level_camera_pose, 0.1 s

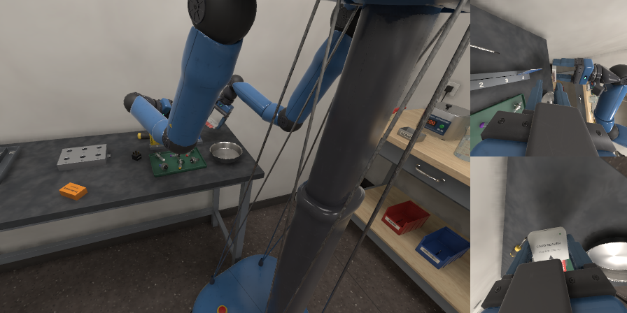R -70 500 1075, -43 90 7, 80 41 -44, 69. L -208 437 979, 61 45 65, 65 -76 -8, 26. Base. Camera 608, 4 54 84, 100 -8 0
R482625519457590507580541456069 L448609495561545565565424492026 B500500500

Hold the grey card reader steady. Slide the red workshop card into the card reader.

R484627519462592506587538469059
